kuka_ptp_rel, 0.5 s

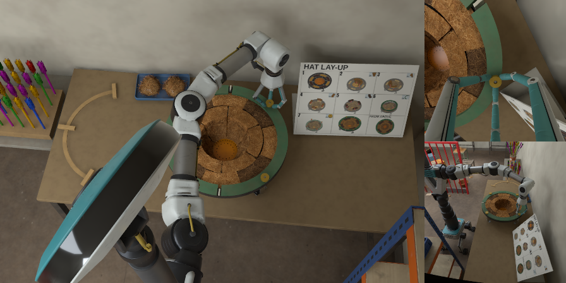R joints 118 74 78 51 -102 -85 25, -125 -862 139, 0 0 -100, -87 -50 0, 23, tips 0 -18 198, 15 9 199, -16 10 199. Torso joints 312. Base. Camera -141 180 1748, 11 -46 -88, -98 -18 -2

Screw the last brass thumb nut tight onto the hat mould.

PTP_REL {A1 -1.44, A2 0.17, A3 0.58, A4 -0.33, A5 0.75, A6 -0.55, A7 63.63}
GRIP(8.3)
SET_index({index_x -1.1, index_y 1.9, index_z -1.0})
